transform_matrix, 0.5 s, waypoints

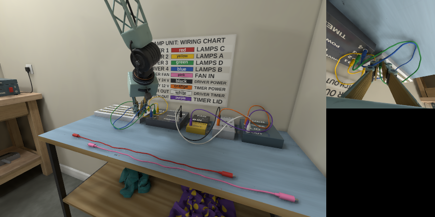R 843 -237 909, 45 40 -80, -66 75 0, 12. Camera 185 -648 1155, 89 36 -29, 38 -92 0
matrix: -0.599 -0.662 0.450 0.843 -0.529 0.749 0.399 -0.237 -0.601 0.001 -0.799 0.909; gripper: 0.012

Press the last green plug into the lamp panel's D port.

matrix: -0.600 -0.661 0.450 0.843 -0.529 0.750 0.397 -0.237 -0.600 0.000 -0.800 0.895; gripper: 0.000
